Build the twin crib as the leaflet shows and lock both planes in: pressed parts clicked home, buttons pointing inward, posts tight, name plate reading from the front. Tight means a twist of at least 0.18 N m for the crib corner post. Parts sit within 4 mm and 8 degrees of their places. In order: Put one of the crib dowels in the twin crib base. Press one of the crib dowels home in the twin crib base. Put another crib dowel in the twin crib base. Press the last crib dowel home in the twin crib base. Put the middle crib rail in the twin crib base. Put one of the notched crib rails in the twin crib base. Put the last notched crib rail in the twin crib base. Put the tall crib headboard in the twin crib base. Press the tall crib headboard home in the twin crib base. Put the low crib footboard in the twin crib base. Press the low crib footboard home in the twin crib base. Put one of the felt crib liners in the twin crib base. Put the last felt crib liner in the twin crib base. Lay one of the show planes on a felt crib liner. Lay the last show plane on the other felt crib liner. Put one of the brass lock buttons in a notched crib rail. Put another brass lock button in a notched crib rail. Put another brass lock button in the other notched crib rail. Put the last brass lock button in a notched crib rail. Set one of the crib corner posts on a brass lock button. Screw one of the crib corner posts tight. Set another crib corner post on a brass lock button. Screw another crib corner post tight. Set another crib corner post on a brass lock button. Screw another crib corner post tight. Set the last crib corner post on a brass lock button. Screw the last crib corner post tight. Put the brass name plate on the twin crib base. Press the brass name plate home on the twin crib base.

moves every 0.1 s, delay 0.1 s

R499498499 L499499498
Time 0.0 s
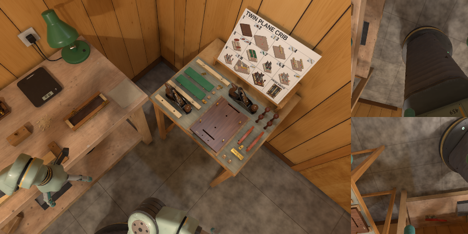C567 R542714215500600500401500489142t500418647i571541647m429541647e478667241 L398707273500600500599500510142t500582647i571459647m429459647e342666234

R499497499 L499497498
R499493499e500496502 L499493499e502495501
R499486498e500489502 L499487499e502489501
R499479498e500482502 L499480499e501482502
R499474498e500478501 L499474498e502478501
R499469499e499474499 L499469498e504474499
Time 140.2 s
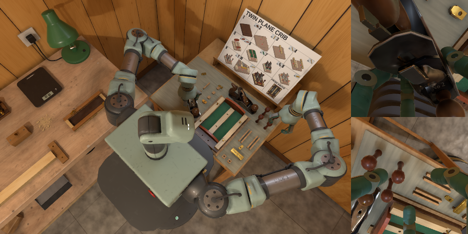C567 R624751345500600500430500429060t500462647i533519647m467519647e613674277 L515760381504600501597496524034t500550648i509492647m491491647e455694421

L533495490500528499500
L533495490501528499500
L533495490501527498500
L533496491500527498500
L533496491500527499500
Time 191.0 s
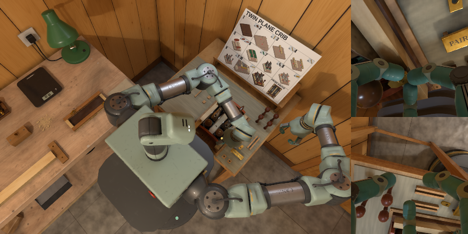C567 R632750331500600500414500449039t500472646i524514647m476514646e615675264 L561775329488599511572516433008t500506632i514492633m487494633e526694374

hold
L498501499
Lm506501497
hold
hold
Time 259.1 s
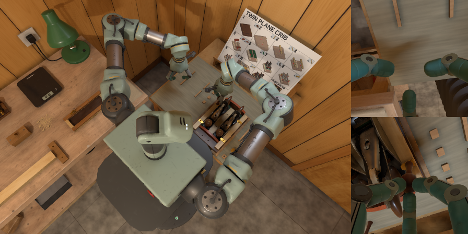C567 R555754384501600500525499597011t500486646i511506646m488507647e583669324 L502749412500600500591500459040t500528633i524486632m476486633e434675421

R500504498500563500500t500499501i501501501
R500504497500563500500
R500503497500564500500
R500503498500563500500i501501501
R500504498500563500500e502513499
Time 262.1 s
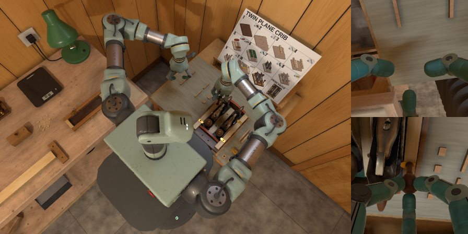C567 R555754384500600500462500593014t500485647i513507647m487507647e586696320 L502749412500600500591500459040t500528633i524486632m476486633e434675421

hold
hold
R500498498t500504499
R500495498500497500500
R500494498500479500500t500505499i493499498m506497498
R500496498500458500500t500503499i495498498
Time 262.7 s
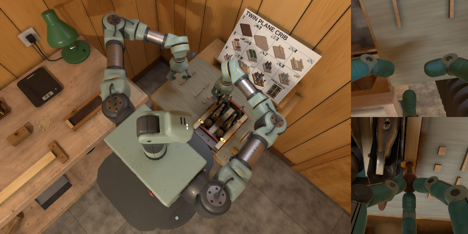C567 R555753384500600500462500592009t500488646i510507646m489506646e586695320 L502749412500600500591500459040t500528633i524486632m476486633e434675421

R500498498500444500500t500499501
R500499498500439500500t500497501i498498499m503500499
R500499498500438500500t500497501i499497499m502500499
R500499498500438500500i501498500m501501500
R500499498500438500500t500499500i503499500m500502500
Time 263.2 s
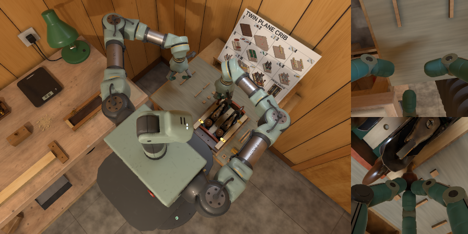C567 R556753384501600500404501528006t500487647i508506645m491505645e587689321 L502749412500600500591500459040t500528633i524486632m476486633e434675421

R500499498500438500500i504500501m499502501
R500499498500438500500i504501501m498503501
R500499498500439500500
R500499498500439500500m498503501
R500499498500438500500
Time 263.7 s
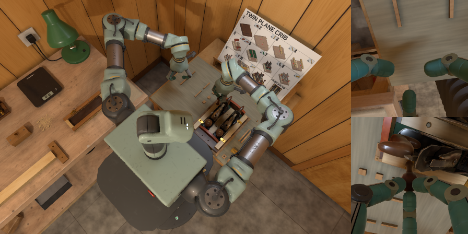C567 R556753384501600500423501436010t500486647i512506646m490507646e587682321 L502749412500600500591500459040t500528633i524486632m476486633e434675421

R500498499500438500500m499500501
R500498499500438500500
R500498499500439500500
R500498498500438500500
R500499498500438500500e497497503
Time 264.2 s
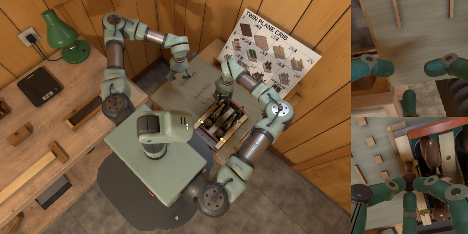C567 R556753384501600500511500401011t500486647i512507646m488507647e586677322 L502749412500600500591500459040t500528633i524486632m476486633e434675421

R500498498500438500500
R500499498500438501500
R500498499500438501500
R500498499500438500500
R500498499500439500500
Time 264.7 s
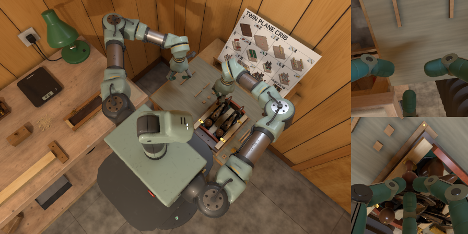C567 R556753384500600500584500446011t500486647i512507646m488507647e585674322 L502749412500600500591500459040t500528633i524486632m476486633e434675421

R499499498500439500500
R500499498500438500500
R500499498500438500500
R500498498500438500500
R500499498500438500500
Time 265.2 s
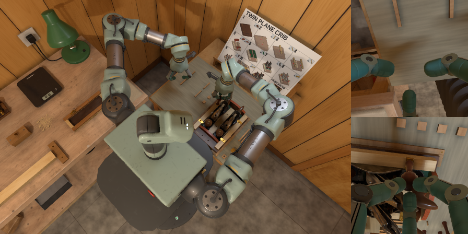C567 R556753384501600500588500548011t500486647i512506646m488507647e584670323 L502749412500600500591500459040t500528633i524486632m476486633e434675421

R500499498500438500500
R500499499500438500500
R500499498500442500500
R500502499500460500500
R500506498500484500500
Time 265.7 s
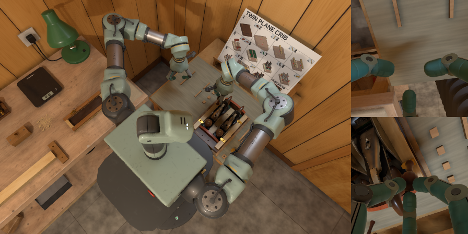C567 R556753384501600500511500599011t500486647i512506646m488507647e583668324 L502749412500600500591500459040t500528633i524486632m476486633e434675421

R499506498500517500500
R500504497500543500500i500501501
R500504498500558500500
R500504498500562501500
R500504498500563500500m499499499e502514500
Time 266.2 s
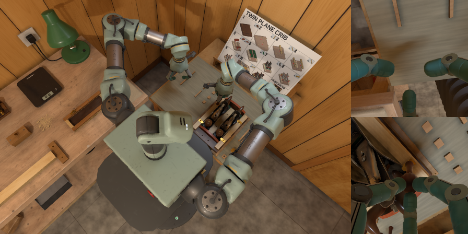C567 R556754384501600500552499586011t500486646i512506646m488508647e583669324 L502749412500600500591500459040t500528633i524486632m476486633e434675421

R500504498500563500500
R500504498499563500500i501502501m500498499
R500503498500563500500i501502502
R500503498500564500500
R500503497500564500500
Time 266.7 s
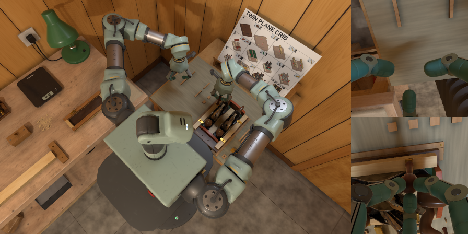C567 R555754384500600500600500505013t500486646i513508647m487508646e584673323 L502749412500600500591500459040t500528633i524486632m476486633e434675421

R500503497500564500500
R500503498500563500500i499499500m500497500
R501503498500563500500i498499499
R501503498500563500500m501497500
R500503498500563500500
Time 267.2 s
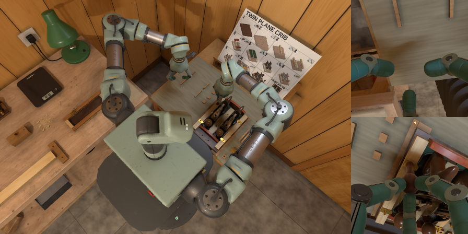C567 R555754384500600500559500420014t500486646i514508648m487507647e585676323 L502749412500600500591500459040t500528633i524486632m476486633e434675421

R500502498500563499500t500500501i497499499
R500502498500564499500i497498498m502497500
R500503498500564500500e500516500
R500503498500563500500i496498498
R501502497500563500500m502497499
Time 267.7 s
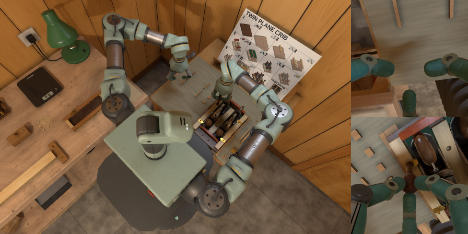C567 R555754384500600500466501406014t500485647i515507647m487507647e586680322 L502749412500600500591500459040t500528633i524486632m476486633e434675421

R501502497500563500500i495499498
R501502498500564500500t500501499i494499497
R500503498499564500500t500502499m503497498
R500502498499564500500i494499498
R500502498500563500500t500503499m503496498
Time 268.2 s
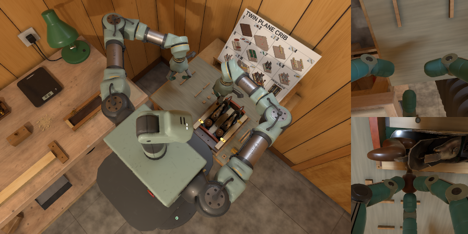C567 R555754384500600500403500476014t500484647i514506646m487508647e587685321 L502749412500600500591500459040t500528633i524486632m476486633e434675421

R500502498500563500500t500503498e499520498
R500502498500563500500t500504498i494501498
R500502498500564500500i493501498m502495498
R501502498500564499500m502494498
R501502498500560499500t500505498m502493498
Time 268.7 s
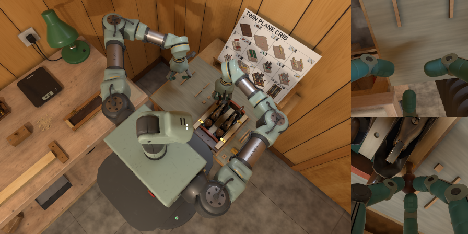C567 R555754384500600500426500568014t500484647i513506646m488509647e586692320 L502749412500600500591500459040t500528633i524486632m476486633e434675421

R501502498500541500500
R501502498500521500500i493501498
Rt500505498m503493498
hold
Rt500505498
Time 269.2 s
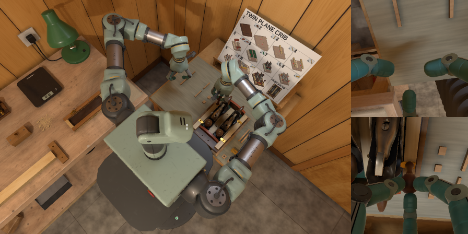C567 R555754384500600500464500593013t500485647i513507646m488508647e586696320 L502749412500600500591500459040t500528633i524486632m476486633e434675421

Rt500500499i497503499m498495498
R500498498t500495499i502506499m494497498
R500494498500497500500t500494499i503507499m493498498
R500493498500478500500t500494499i504505499m494502499
R500495498500456500500t500496501i505501501m497505501
R500497498500441500500i505499501m499505502
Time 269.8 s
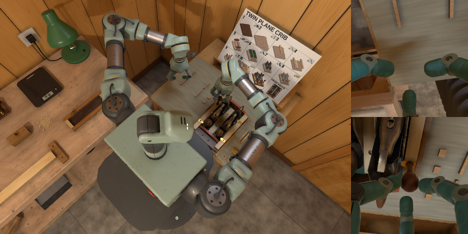C567 R556753384500600500450500587025t500479645i515513645m481506645e586694320 L502749412500600500591500459040t500528633i524486632m476486633e434675421

R500498498500436501500i503498501
R500498499500435501500m500502501
R500499499499439500500
R499499499495458496500
R498499499491480492500
